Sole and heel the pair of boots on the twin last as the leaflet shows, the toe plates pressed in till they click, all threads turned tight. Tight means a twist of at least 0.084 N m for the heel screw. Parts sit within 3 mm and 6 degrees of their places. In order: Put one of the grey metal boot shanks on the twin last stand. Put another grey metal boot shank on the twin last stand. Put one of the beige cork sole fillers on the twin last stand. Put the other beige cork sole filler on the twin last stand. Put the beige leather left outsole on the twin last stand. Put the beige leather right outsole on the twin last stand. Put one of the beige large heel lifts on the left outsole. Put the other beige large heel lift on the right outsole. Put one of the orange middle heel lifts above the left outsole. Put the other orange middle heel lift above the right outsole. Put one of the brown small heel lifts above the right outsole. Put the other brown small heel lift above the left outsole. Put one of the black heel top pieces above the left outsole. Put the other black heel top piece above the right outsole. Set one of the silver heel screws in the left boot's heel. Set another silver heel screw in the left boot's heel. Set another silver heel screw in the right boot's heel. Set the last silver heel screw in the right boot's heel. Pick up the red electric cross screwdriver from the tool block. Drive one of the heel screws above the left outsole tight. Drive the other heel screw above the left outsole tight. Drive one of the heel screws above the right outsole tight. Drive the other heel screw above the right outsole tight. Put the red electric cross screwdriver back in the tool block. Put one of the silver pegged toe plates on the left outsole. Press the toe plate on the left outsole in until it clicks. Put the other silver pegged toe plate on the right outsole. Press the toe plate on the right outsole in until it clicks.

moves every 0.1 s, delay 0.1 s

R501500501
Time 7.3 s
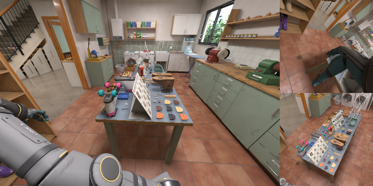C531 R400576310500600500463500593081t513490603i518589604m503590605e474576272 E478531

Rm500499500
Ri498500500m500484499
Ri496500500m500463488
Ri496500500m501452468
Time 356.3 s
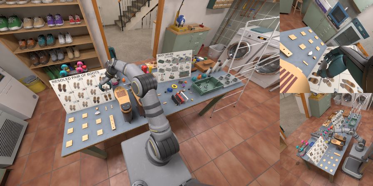C550 R442630372498600500407498464036t513513605i518564605m503559605e508568319 E478550

R548505518499499499500
R538510514
R524511509
R511508504
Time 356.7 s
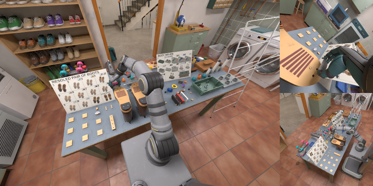C550 R457631377498600499407498463036t513513604i518565605m503559605e513569321 E478550

hold
hold
hold
hold
hold
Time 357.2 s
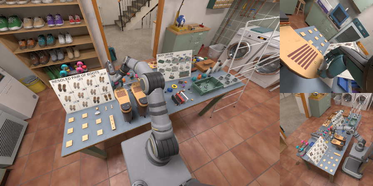C550 R458633378498600499407498463036t513513604i518565605m503559605e514569322 E478550

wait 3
R501500501500502500500
R501502502500505500500
R501503503499506500500
R501503502
R500502501500502500500
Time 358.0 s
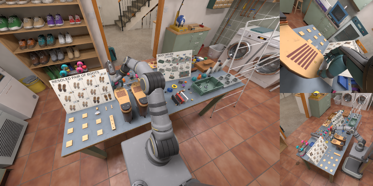C550 R459634379498600498405498468036t513513604i518565605m503559605e514569321 E478550

R500502500
R500502500
R501503500
R501503500
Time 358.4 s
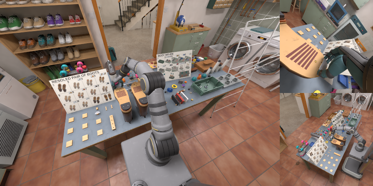C550 R459635379499600499405498469036t513513604i518565605m503559605e514568321 E478550

hold
hold
hold
Rt500504500i500497500m500499500
R500500500t500501500i500499500
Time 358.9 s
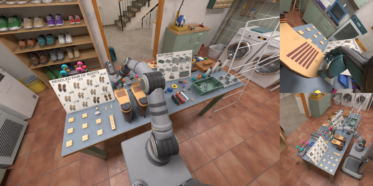C550 R459635379499600499405498469036t513513604i518565605m503559605e514568321 E478550

Rt500499500i500501500m500501500
R500499500t500499500m500501500
Rt500498500i500502500m500502500
R501497501t500497500i500503500m500503500
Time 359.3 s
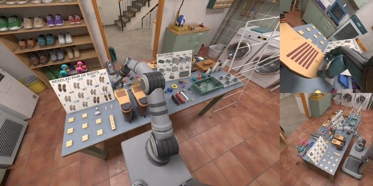C550 R459635379499600499405498469039t513511604i518566606m503560606e514568321 E478550

R504493502500499500500t500495500i500506500m500507500
R508489503500498499500t500494500i500506500m500512500
R517491506501497499500t500497500
R524497509501496499500
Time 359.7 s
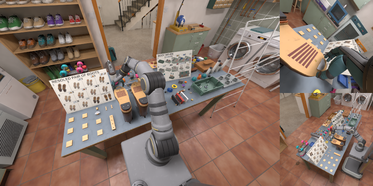C550 R461633379499600499406499467053t513506604i518572606m503571606e514568321 E478550

R522506509501497499500
R513511505
R504513502
R501512500
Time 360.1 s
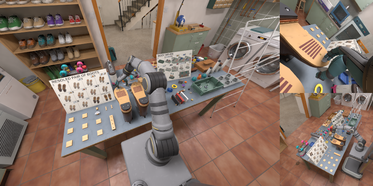C550 R466634382500600500407500464054t513506604i518573606m503573605e516569323 E478550

R501515501
R501518501m501499500
R501518501
Rm501499501
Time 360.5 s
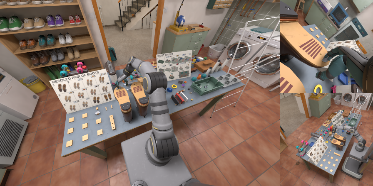C550 R466635382497600500407497465055t513506604i518573605m503574604e516570324 E478550

hold
R500516501501499496500
Ri500499501m501498502
hold
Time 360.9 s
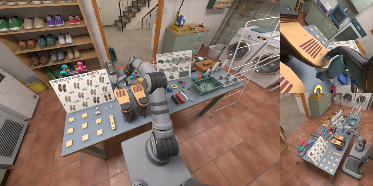C550 R466635382496600500407496464055t513506604i518573605m503574604e516570325 E478550

R500514500t500498500i500500501m501500502
R501502500
R500487500i500501501
R496473498i500501500
R489463493
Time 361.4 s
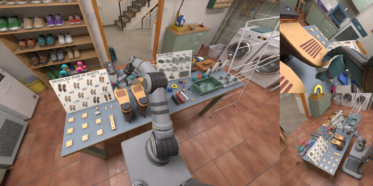C550 R466633382498600500407498464057t513505604i518574606m504574606e516569323 E478550

R474472484m500500499
R460486476500501500500
R449501470m499501499e481491486
R446509468
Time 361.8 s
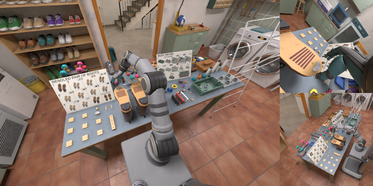C550 R456624376500600500407500464057t513504604i518574606m504574605e512565318 E478550

R447517469500501501500
R451523471
R457534474
R462543477
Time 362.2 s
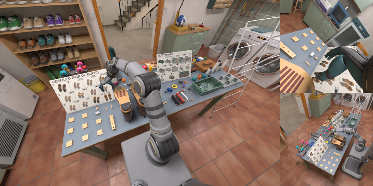C550 R438631365499600500406499465057t513504604i518574606m503574605e505566316 E478550

R466551479
R467553480500501501500
R468553480
R468552480
